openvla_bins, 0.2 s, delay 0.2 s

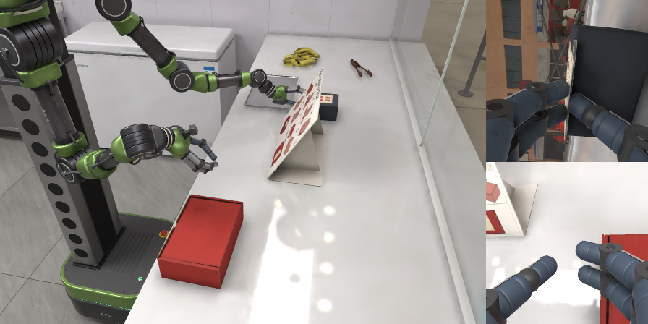R -92 -3 1111, 76 45 47, -4 75 -67, 16, tips 0 -17 146, 12 16 146, -12 16 146. L 281 -289 1701, 98 11 -18, 2 80 60, 0, tips 0 8 145, 12 -6 146, -12 -5 147. Base. Camera 1661, -1 -80 -60

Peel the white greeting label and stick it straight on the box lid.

128 128 128 128 128 128 32 128 128 128 128 128 128 128 128 128 119 122 126 128 128 128 0 128 128 128 128 128 128 128 128 128 128 128 128
